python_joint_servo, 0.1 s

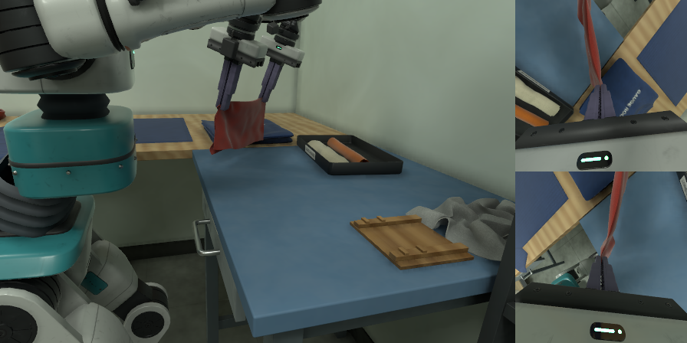R joints 103 5 -84 90 -65 81 40, 346 119 984, -18 29 -94, 69 -64 -33, 3. L joints 114 28 -113 64 -69 109 -102, 510 284 982, -26 22 -94, -68 65 34, 2. Torso joints 289. Base. Camera 163 -715 1087, 30 90 -31, 95 -31 3
right.servo_j([1.805, 0.093, -1.471, 1.568, -1.136, 1.409, 0.690])
right.gripper.move(0.003)
left.servo_j([1.988, 0.486, -1.973, 1.117, -1.210, 1.902, -1.782])
left.gripper.move(0.002)
torso.move(0.289)
base.move(0.000, 0.000, 0.000)

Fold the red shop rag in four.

right.servo_j([1.801, 0.064, -1.477, 1.567, -1.139, 1.329, 0.849])
right.gripper.move(0.001)
left.servo_j([1.966, 0.406, -2.008, 1.000, -1.247, 1.929, -1.982])
left.gripper.move(0.000)
